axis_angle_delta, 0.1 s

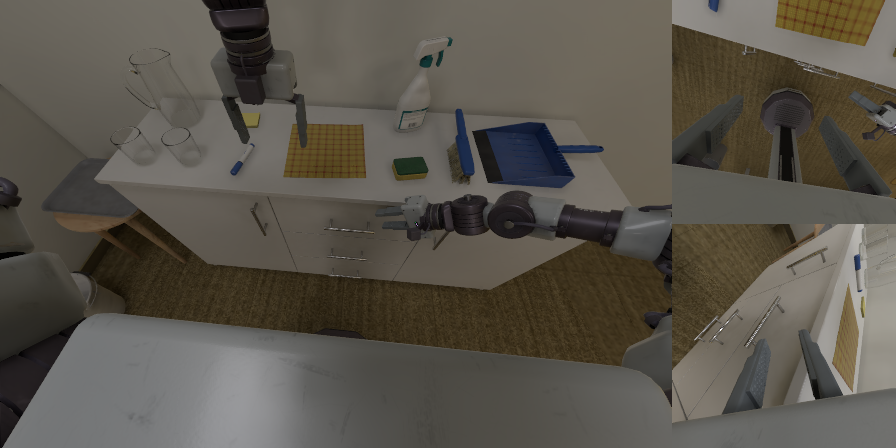R 491 -84 212, 25 77 -58, 29 52 81, 38. L 487 160 476, 0 0 -100, 0 -100 0, 104. Camera 124 5 779, 51 5 -86, 10 -100 0

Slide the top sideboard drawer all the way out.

right position: -0.6 2.2 -4.9; rotation: 0.61 0.03 -0.79 17.1
left position: 0.0 0.0 0.0
